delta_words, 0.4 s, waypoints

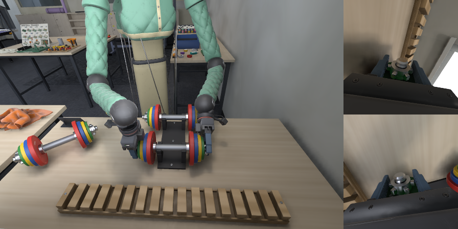R -163 503 447, 1 99 14, 5 -14 99, 59. L 125 497 420, -4 52 -85, -3 -85 -52, 59. Base. Camera 1365, -2 59 80, 100 3 0

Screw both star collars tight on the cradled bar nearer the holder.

R away 1 tipaway 0 open 16 L down 1 open 16 B500500500
